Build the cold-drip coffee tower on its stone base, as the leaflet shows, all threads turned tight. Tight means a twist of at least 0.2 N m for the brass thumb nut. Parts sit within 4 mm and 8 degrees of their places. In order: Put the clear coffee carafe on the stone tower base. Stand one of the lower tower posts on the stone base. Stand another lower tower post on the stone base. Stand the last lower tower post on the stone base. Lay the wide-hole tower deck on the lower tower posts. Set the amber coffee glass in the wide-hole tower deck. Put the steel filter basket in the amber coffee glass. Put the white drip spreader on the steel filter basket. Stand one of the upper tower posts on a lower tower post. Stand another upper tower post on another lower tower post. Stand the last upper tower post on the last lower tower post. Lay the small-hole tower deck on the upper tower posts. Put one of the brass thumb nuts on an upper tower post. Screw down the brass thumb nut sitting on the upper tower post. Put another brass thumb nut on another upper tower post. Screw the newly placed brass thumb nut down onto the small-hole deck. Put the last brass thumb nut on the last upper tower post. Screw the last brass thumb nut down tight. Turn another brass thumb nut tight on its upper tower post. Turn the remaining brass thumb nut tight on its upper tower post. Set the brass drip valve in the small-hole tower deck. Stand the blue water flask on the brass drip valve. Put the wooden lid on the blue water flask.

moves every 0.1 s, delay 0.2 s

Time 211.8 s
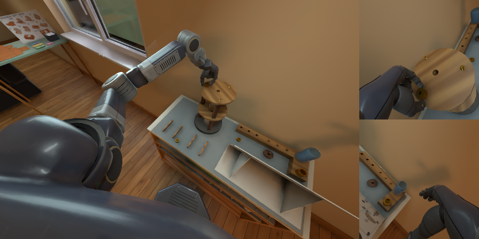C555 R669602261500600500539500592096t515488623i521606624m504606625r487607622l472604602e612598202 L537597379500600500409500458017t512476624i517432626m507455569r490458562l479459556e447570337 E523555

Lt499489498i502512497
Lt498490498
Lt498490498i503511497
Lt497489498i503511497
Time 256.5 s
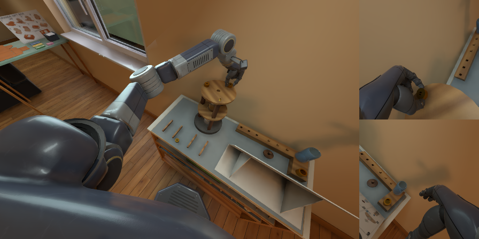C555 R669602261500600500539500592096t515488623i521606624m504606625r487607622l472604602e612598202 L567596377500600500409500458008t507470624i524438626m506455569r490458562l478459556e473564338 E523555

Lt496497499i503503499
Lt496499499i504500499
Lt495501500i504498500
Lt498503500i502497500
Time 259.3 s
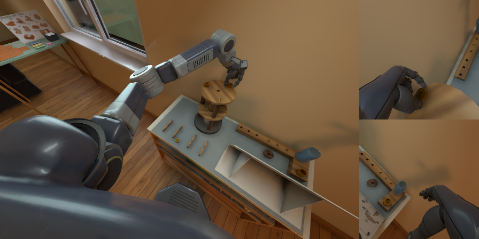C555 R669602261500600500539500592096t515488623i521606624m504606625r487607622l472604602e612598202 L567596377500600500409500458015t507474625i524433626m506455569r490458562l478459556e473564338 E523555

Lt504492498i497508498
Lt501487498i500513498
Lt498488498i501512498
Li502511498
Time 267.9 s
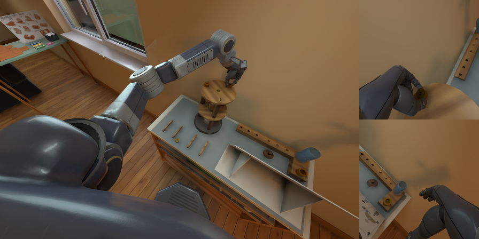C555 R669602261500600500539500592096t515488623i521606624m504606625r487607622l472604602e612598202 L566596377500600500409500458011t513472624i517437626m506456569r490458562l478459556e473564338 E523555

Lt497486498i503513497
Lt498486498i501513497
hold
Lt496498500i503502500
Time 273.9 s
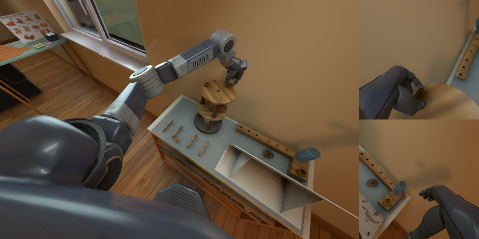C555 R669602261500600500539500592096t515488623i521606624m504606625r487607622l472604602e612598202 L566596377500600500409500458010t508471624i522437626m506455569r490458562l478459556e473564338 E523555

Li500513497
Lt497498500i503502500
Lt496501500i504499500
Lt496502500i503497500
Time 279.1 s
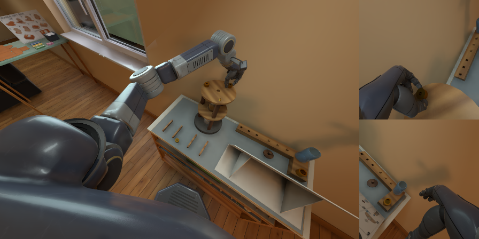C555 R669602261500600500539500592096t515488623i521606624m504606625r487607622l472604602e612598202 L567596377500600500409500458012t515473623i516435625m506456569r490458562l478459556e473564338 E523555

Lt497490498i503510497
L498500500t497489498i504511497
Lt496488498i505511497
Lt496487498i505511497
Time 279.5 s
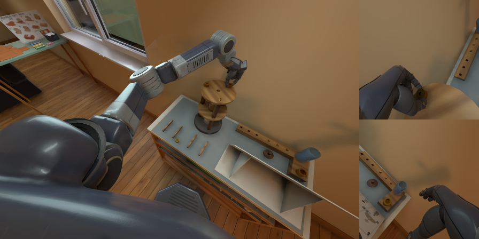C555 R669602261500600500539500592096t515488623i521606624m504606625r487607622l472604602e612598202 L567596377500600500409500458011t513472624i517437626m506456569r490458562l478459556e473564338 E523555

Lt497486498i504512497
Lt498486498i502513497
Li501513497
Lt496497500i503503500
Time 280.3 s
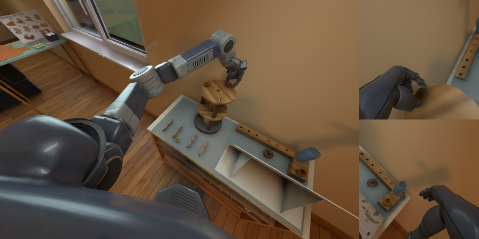C555 R669602261500600500539500592096t515488623i521606624m504606625r487607622l472604602e612598202 L566596377500600500409500458004t500467624i530441626m506455569r490458562l478459556e473564338 E523555

Lt513508500i488492500
Lt515506500i486494500
Lt511502499i490499499
Lt506495499i495506499
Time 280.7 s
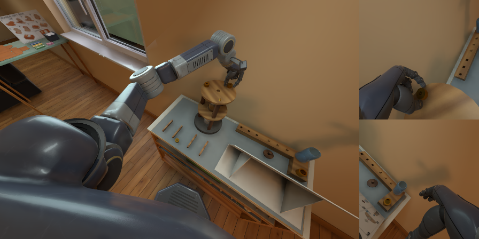C555 R669602261500600500539500592096t515488623i521606624m504606625r487607622l472604602e612598202 L566596377500600500409500458015t508474624i523433626m506455569r490458562l478459556e473564338 E523555

Lt502489498i499512498
Lt501487498i501513498
Lt498490498
Lt498490498i503510497
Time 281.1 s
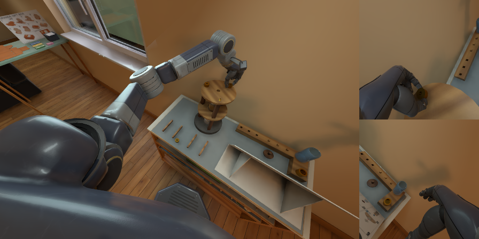C555 R669602261500600500539500592096t515488623i521606624m504606625r487607622l472604602e612598202 L566596377500600500409500458011t515472624i515436626m506456569r490458562l478459556e473564338 E523555

Lt497489498i504511497
Lt496488498i505511497
Lt495487498i504512497
Lt496487498i504512497
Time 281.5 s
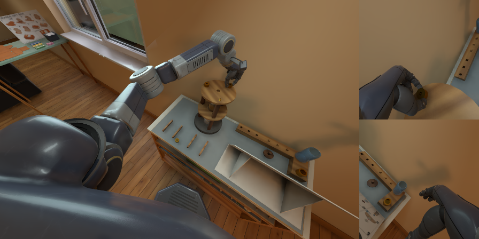C555 R669602261500600500539500592096t515488623i521606624m504606625r487607622l472604602e612598202 L566596377500600500409500458011t513472624i518437626m506455569r490458562l478459556e473564338 E523555

Lt497486498i502513497
Lt499486498i501513497
hold
Lt497499500i504501500
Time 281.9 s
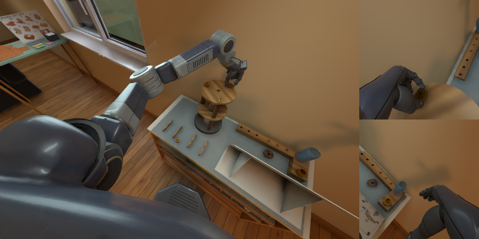C555 R669602261500600500539500592096t515488623i521606624m504606625r487607622l472604602e612598202 L566596377500600500409500458005t503468624i526440626m506455569r490458562l478459556e473564338 E523555

Lt495502500i505498500
Lt497503500i504497500
Lt503506500i498494500
Lt510508500i490493500
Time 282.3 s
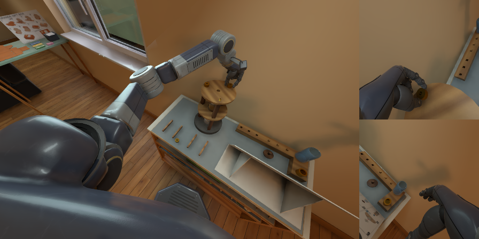C555 R669602261500600500539500592096t515488623i521606624m504606625r487607622l472604602e612598202 L566596377500600500409500458006t499468624i531440626m506455569r490458562l478459556e473564338 E523555

Lt515507500i486493500
Lt513503499i488497499
Lt508497499i493503499
Lt503491498i497509498
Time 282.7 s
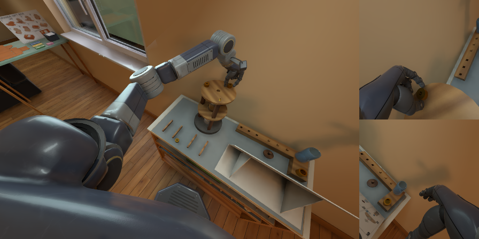C555 R669602261500600500539500592096t515488623i521606624m504606625r487607622l472604602e612598202 L566596377500600500409500458017t511475625i520432626m506455569r490458562l478459556e473564338 E523555

Lt501488498i500513498
Lt498489498i501511498
Li503511498
Lt497489498
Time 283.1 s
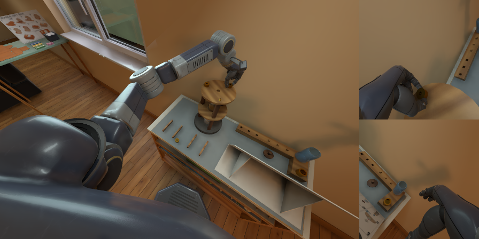C555 R669602261500600500539500592096t515488623i521606624m504606625r487607622l472604602e612598202 L566596377500600500409500458012t515472624i515436625m506456569r490458562l478459556e473564338 E523555

Lt497489498i505511497
Lt496488498i505512497
Lt496487498i505512497
Lt497486498i503513497
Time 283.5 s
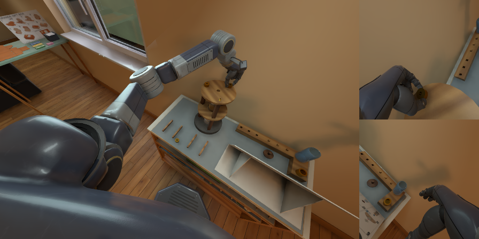C555 R669602261500600500539500592096t515488623i521606624m504606625r487607622l472604602e612598202 L566596377500600500409500458011t512472624i519437626m506455569r490458562l478459556e473564338 E523555

Lt498486498i501513497
Lt500486498
Lt496497499i503502499
Lt495500499i504499499
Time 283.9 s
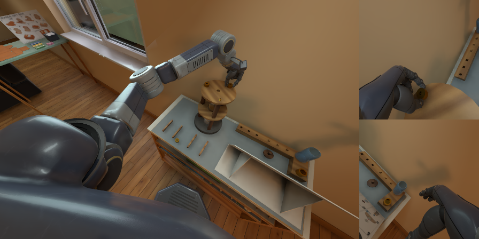C555 R669602261500600500539500592096t515488623i521606624m504606625r487607622l472604602e612598202 L566596377500600500409500458005t504468624i527440626m506455569r490458562l478459556e473564338 E523555

Lt496502500i505498500
Lt500505500i500496500
Lt507507500i493493500
Lt514508500i487493500
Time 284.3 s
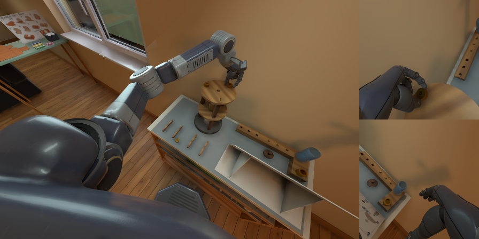C555 R669602261500600500539500592096t515488623i521606624m504606625r487607622l472604602e612598202 L566597377500600500409500458006t498468624i531439626m506455569r490458562l478459556e473564338 E523555

Lt515506500i486494500
Lt510501500i491500500
Lt505493499i496507499
Lt502488498i500513498
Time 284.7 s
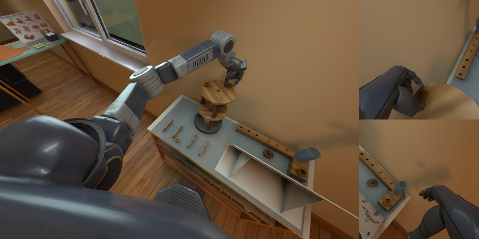C555 R669602261500600500539500592096t515488623i521606624m504606625r487607622l472604602e612598202 L566596377500600500409500458018t514476624i516431626m506455569r490458562l478459556e473564338 E523555

Lt499488498i502513498
Li502511497
Lt498489498i503511497
Lt497489498i504511497
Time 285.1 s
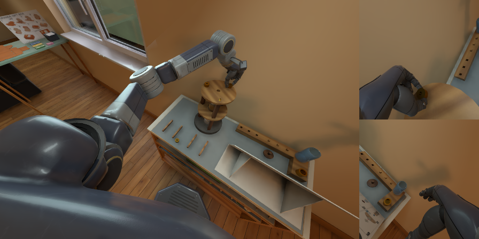C555 R669602261500600500539500592096t515488623i521606624m504606625r487607622l472604602e612598202 L566596377500600500409500458011t515472624i516436626m506456569r490458562l478459556e473564338 E523555

Lt496488498i504511497
Lt495487498i504512497
Lt496486497i503513496
Lt498486498i503513497
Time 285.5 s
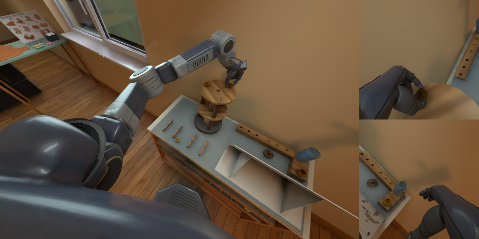C555 R669602261500600500539500592096t515488623i521606624m504606625r487607622l472604602e612598202 L566596377500600500409500458011t511472624i520437626m506455569r490458562l478459556e473564338 E523555

Lt499486498i501513497
Lt496496500i503503500
Lt496499500i504500500
Lt495502499i504498499
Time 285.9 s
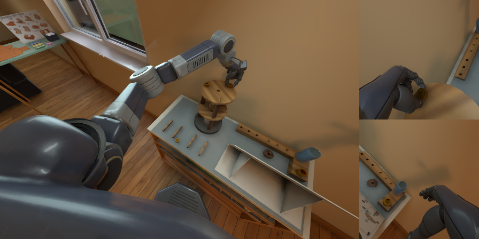C555 R669602261500600500539500592096t515488623i521606624m504606625r487607622l472604602e612598202 L566596377500600500409500458005t503467624i527441626m506455569r490458562l478459556e473564338 E523555

Lt498503499i502497499
Lt504506500i496494500
Lt512508500i490493500
Lt515507500i486494500
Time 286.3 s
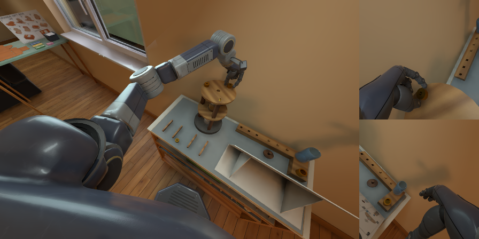C555 R669602261500600500539500592096t515488623i521606624m504606625r487607622l472604602e612598202 L566596377500600500409500458007t499469624i531439625m506455569r490458562l478459556e473564338 E523555

Lt512503500i489498500
Lt507496499i494504499
Lt503490498i499510498
Lt501487498i500513498
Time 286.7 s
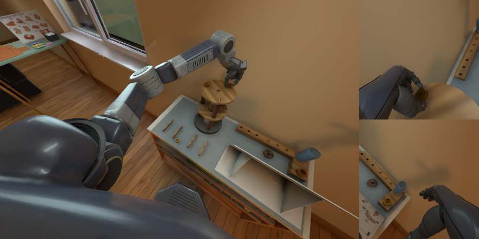C555 R669602261500600500539500592096t515488623i521606624m504606625r487607622l472604602e612598202 L566596377500600500409500458016t515475624i516433625m506455569r490458562l478459556e473564338 E523555

Lt498489498i501511498
Li502511498
Lt497489498i504511497
Lt497489498i505511497
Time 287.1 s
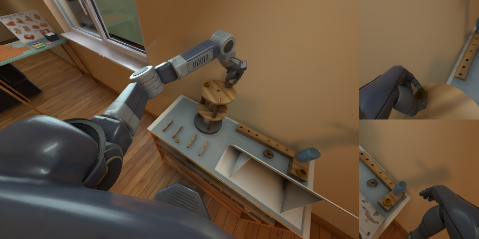C555 R669602261500600500539500592096t515488623i521606624m504606625r487607622l472604602e612598202 L566596377500600500409500458011t514472624i515436626m506456569r490458562l478459556e473564338 E523555

Lt496488498i505512497
Lt496487498i504512497
Lt497486498i503513497
Lt498486498
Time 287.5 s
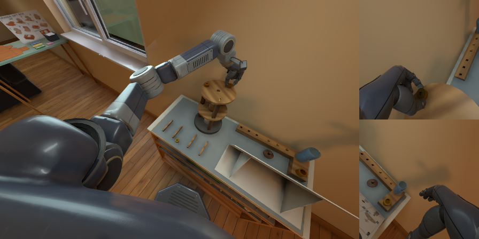C555 R669602261500600500539500592096t515488623i521606624m504606625r487607622l472604602e612598202 L566596377500600500409500458010t509471624i522437626m506455569r490458562l478459556e473564338 E523555

Lt500486498i500513497
Lt496498500i503502500
Lt496501500i505499500
Lt497503500i504497500
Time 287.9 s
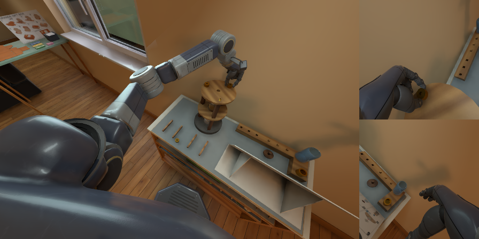C555 R669602261500600500539500592096t515488623i521606624m504606625r487607622l472604602e612598202 L566596377500600500409500458004t502467624i528441626m506455569r490458562l478459556e473564338 E523555

Lt501505500i499494500
L499500499t508508500i492492500
Lt514507500i486493500
Lt514505500i486495500
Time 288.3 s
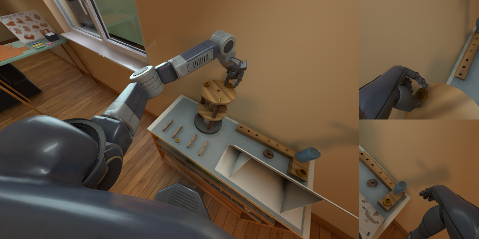C555 R669602261500600500539500592096t515488623i521606624m504606625r487607622l472604602e612598202 L566597377500600500409500458009t500470624i530437626m506455569r490458562l478459556e473564338 E523555

L498499499t509499499i491502499
Lt504492498i497508498
Lt502488498i501513498
Lt499489498i502512498
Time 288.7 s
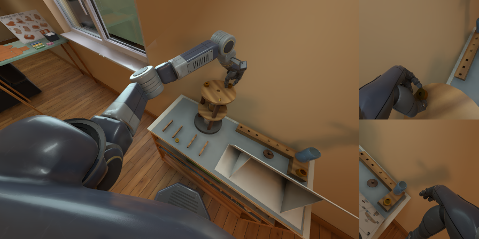C555 R669602261500600500539500592096t515488623i521606624m504606625r487607622l472604602e612598202 L566597377500600500409500458016t515475624i515433626m506456569r490458562l478459556e473564338 E523555

Lt498490498
Lt497489498i503511497
Lt497489498i504511497
Lt496488498i505511497
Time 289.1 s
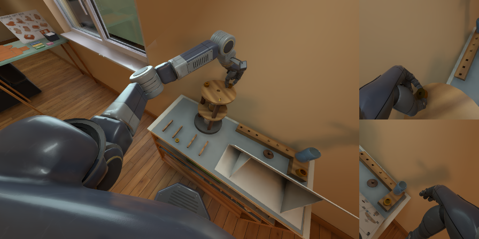C555 R669602261500600500539500592096t515488623i521606624m504606625r487607622l472604602e612598202 L566597377500600500409500458011t514472624i516436626m506456569r490458562l478459556e473564338 E523555

Lt496487498i504512497
Lt497486498i504513497
Lt498486498
Lt500486498i501513497
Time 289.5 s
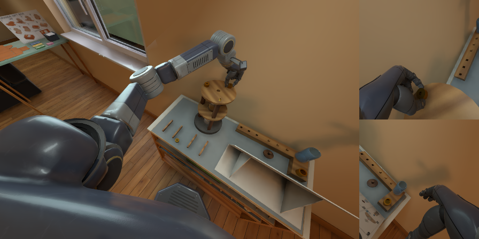C555 R669602261500600500539500592096t515488623i521606624m504606625r487607622l472604602e612598202 L566597377500600500409500458009t507470624i524438626m506455569r490458562l478459556e473564338 E523555

Lt496497499i503503499
Lt496500500i504500500
Lt496502500i504498500
Lt499503500i501496500
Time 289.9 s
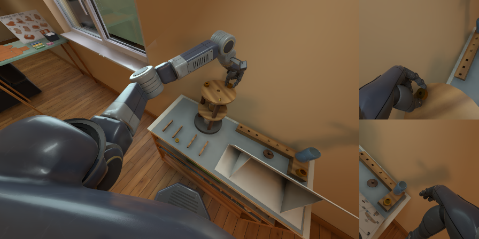C555 R669602261500600500539500592096t515488623i521606624m504606625r487607622l472604602e612598202 L566597377500600500409500458004t501467624i529441626m506455569r490458562l478459556e473564338 E523555

Lt505506500i494493500
Lt512508500i488492500
Lt515507500i486494500
Lt511502499i490499499
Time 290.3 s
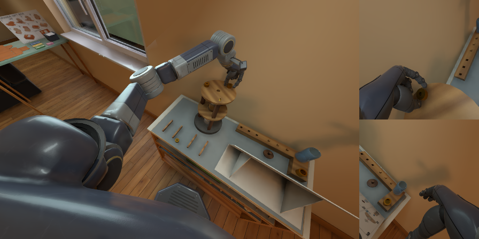C555 R669602261500600500539500592096t515488623i521606624m504606625r487607622l472604602e612598202 L566597377500600500409500458011t502472624i528436626m506455569r490458562l478459556e473564338 E523555

Lt506495499i495506499
Lt502489498i499511498
Lt501487498i501513498
Lt499489498
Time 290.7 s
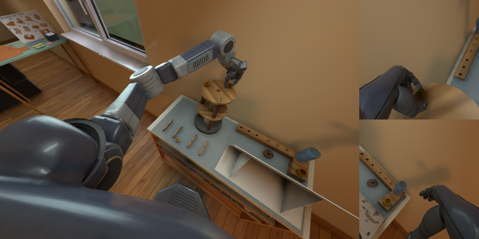C555 R669602261500600500539500592096t515488623i521606624m504606625r487607622l472604602e612598202 L566597377500600500409500458014t515474624i516435625m506456569r490458562l478459556e473564338 E523555

Lt498489498i503511497
Lt497489498i504511497
Lt496488498i505511497
Lt496487498i505512497
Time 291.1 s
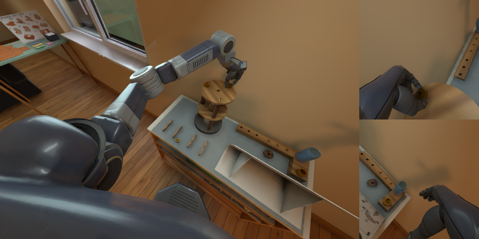C555 R669602261500600500539500592096t515488623i521606624m504606625r487607622l472604602e612598202 L566597377500600500409500458011t514472624i516436626m506456569r490458562l478459556e473564338 E523555

Lt496486498i504512497
Lt497486498i502513497
Lt499486498i501513497
Lt501486498
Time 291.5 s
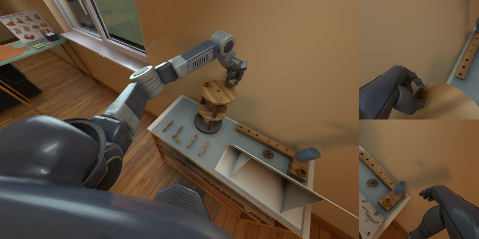C555 R669602261500600500539500592096t515488623i521606624m504606625r487607622l472604602e612598202 L566596377500600500409500458008t506470625i525438626m506455569r490458562l478459556e473564338 E523555

Lt497499499i504501499
Lt495502500i504498500
Lt497504500i502496500
Lt502506500i497494500
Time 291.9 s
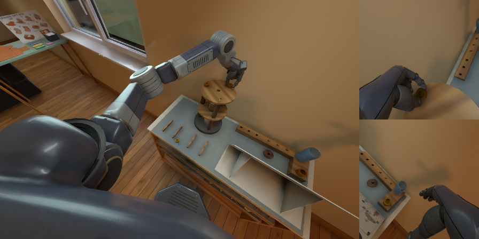C555 R669602261500600500539500592096t515488623i521606624m504606625r487607622l472604602e612598202 L566597377500600500409500458003t501467624i530441626m506455569r490458562l478459556e473564338 E523555

Lt510507500i490492500
Lt515507500i486493500
Lt513504500i488497500
Lt508498499i493503499
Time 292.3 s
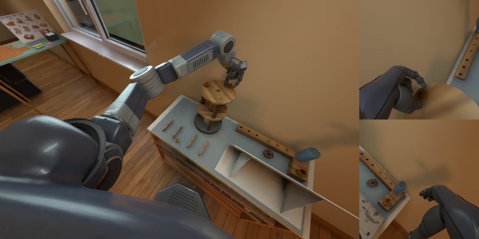C555 R669602261500600500539500592096t515488623i521606624m504606625r487607622l472604602e612598202 L566597377500600500409500458016t507474624i522433626m506455569r490458562l478459556e473564338 E523555

Lt504491498i499510498
Lt502487498i501513498
Lt499488498i502512498
Lt498489498
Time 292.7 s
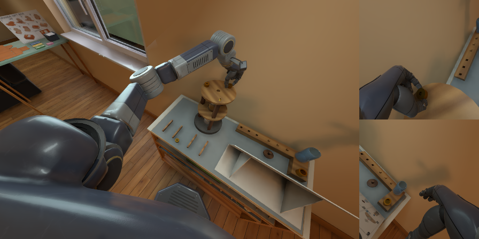C555 R669602261500600500539500592096t515488623i521606624m504606625r487607622l472604602e612598202 L566597377500600500409500458013t515473624i516435625m506456569r490458562l478459556e473564338 E523555

Li503511497
Lt497488498i503511497
Lt497488497i504512496
Lt497487498i504512497
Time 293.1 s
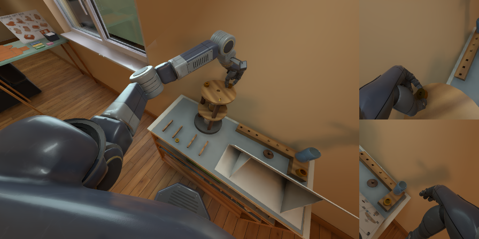C555 R669602261500600500539500592096t515488623i521606624m504606625r487607622l472604602e612598202 L566597377500600500409500458012t513473624i517436626m506456569r490458562l478459556e473564338 E523555

Lt498487498i503512497
Lt499487498i502512497
Lt501487498
Lt498499500i502501500
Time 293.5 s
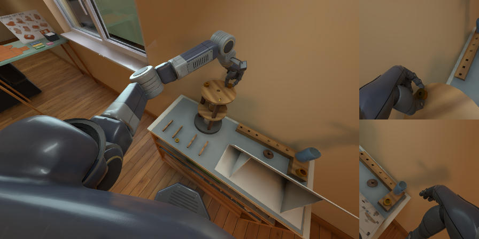C555 R669602261500600500539500592096t515488623i521606624m504606625r487607622l472604602e612598202 L566597377500600500409500458008t506470624i523438626m506455569r490458562l478459556e473564338 E523555

Lt497502500i503497500
Lt497504500i503496500
Lt500504500i500496500
Lt507506500i495495500
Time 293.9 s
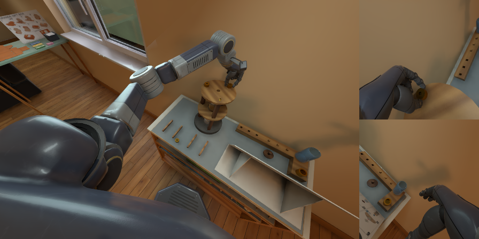C555 R669602261500600500539500592096t515488623i521606624m504606625r487607622l472604602e612598202 L566597377500600500409500458008t502470624i527438626m506455569r490458562l478459556e473564338 E523555

Lt512505500i490495500
Lt512504500i489497500
Lt508499499i493501499
Lt504493499i497508499
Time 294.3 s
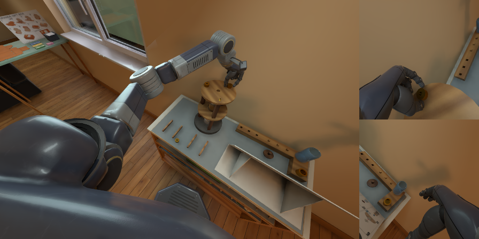C555 R669602261500600500539500592096t515488623i521606624m504606625r487607622l472604602e612598202 L566597377500600500409500458017t510476624i521432626m506455569r490458562l478459556e473564338 E523555

Lt502488498i500512498
Lt498488498i501512498
Lt498489498
Li502511497
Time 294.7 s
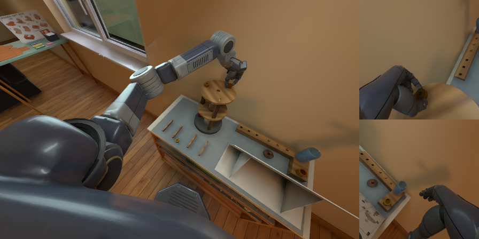C555 R669602261500600500539500592096t515488623i521606624m504606625r487607622l472604602e612598202 L566597377500600500409500458012t516473624i515435626m506456569r490458562l478459556e473564338 E523555

hold
Li502511497
Lt499489497
Li502511497
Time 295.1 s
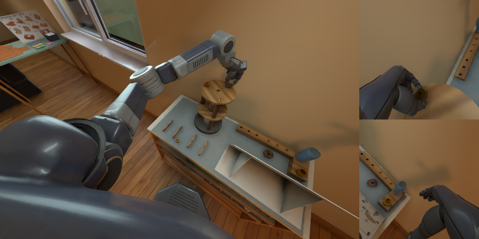C555 R669602261500600500539500592096t515488623i521606624m504606625r487607622l472604602e612598202 L566597377500600500409500458012t513472624i516436626m506455569r490458562l478459556e473564338 E523555

Li502511497
hold
Lt503490498i501510497
Lt502494499i501506498
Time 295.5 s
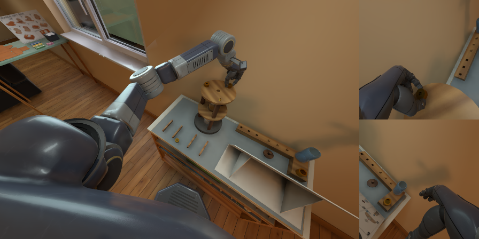C555 R669602261500600500539500592096t515488623i521606624m504606625r487607622l472604602e612598202 L566597377500600500409500458011t511472624i518436626m506455569r490458562l478459556e473564338 E523555

Lt501501500i501499499
Lt499504500i501495500
Lt500504500i500496500
Lt502503500i499497500
Lt503502500i497499500
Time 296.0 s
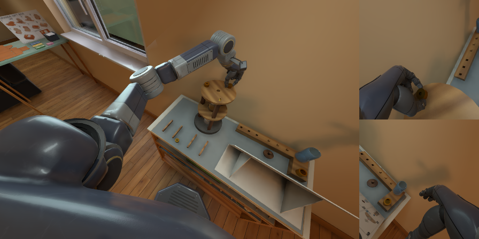C555 R669602261500600500539500592096t515488623i521606624m504606625r487607622l472604602e612598202 L566597377500600500409500458015t512474624i519433625m506455569r490458562l478459556e473564338 E523555

Lt504501500i497499500
Lt499500500i501500500
Lt500499500i499499500m500501503r500500502l500501501
Lt500499500m500501504l500500502
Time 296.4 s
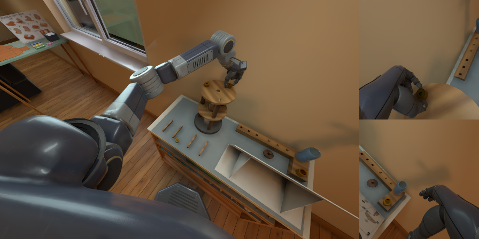C555 R669602261500600500539500592096t515488623i521606624m504606625r487607622l472604602e612598202 L566597377500600500409500458019t514477624i517431625m506456569r490458562l478459556e473564338 E523555

Lt502501500i498497500m500501504
Lt501503500i499497500m500500502r500500502l500500501
Lm500500501r500501502l501502502
hold
